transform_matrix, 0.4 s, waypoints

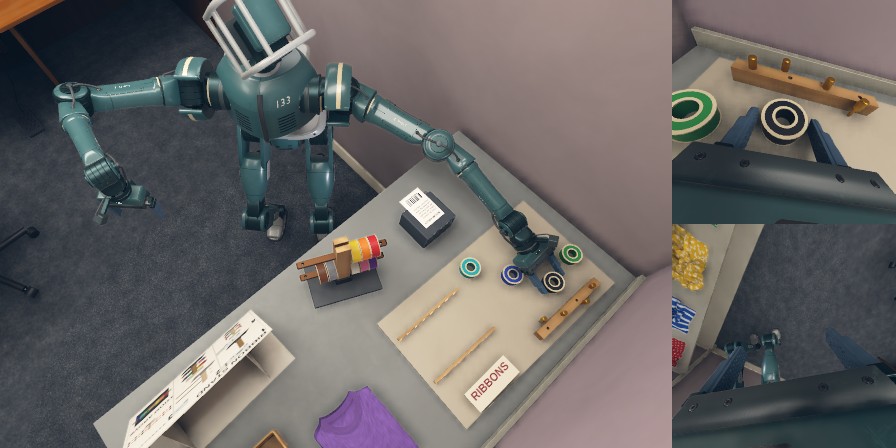R 432 -319 162, 0 0 -100, 0 -100 0, 110. L 517 849 25, 61 63 -49, 72 -69 0, 69. Base. Camera 935 273 1274, -41 -4 -91, -6 100 -1
right matrix: 1.000 -0.001 0.001 0.432 -0.001 -1.000 0.001 -0.319 0.001 -0.001 -1.000 0.162; gripper: 0.110
left matrix: 0.340 0.720 0.605 0.517 0.348 -0.694 0.631 0.849 0.874 -0.004 -0.486 0.025; gripper: 0.069
base: 0.000 0.000 0.000

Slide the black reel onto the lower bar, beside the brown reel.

right matrix: 1.000 -0.001 0.001 0.433 -0.001 -1.000 0.001 -0.318 0.001 -0.001 -1.000 0.163
left matrix: 0.337 0.720 0.606 0.517 0.343 -0.694 0.633 0.849 0.877 -0.006 -0.481 0.026; gripper: 0.052
